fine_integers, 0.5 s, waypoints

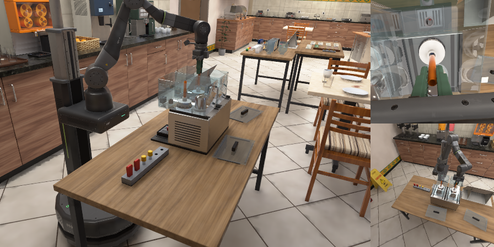R 525 294 341, 0 0 -100, 0 100 0, 13. Base. Camera 1081 -1108 714, -37 83 -42, 90 42 4
52510,29350,34142,-42,-31391,-50,1277,0,0,0

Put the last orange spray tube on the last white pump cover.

52577,29324,32887,-42,-31457,34,0,3,16,1
